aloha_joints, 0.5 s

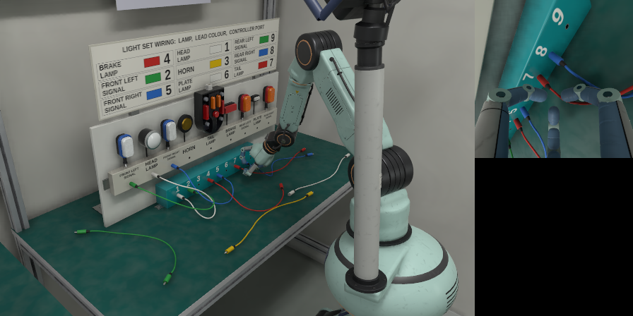R joints 25 34 119 133 27 28, 521 -183 48, 65 1 -76, -76 3 -65, 25, tips 0 -20 132, 18 10 132, -18 10 133. Torso joints 254. Base. Camera -292 937 774, 54 -71 -44, -79 -62 2
[0.440, 0.591, 2.071, 2.329, 0.472, 0.491, 0.18, 0.000, -0.020, 0.132, 0.018, 0.010, 0.132, -0.018, 0.010, 0.133, 0.254, 0.000, 0.000, 0.000]

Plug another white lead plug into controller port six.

[0.659, 0.484, 2.195, 1.810, 0.628, 0.453, 0.18, 0.000, -0.020, 0.132, 0.019, 0.011, 0.132, -0.018, 0.010, 0.133, 0.254, 0.000, 0.000, 0.000]
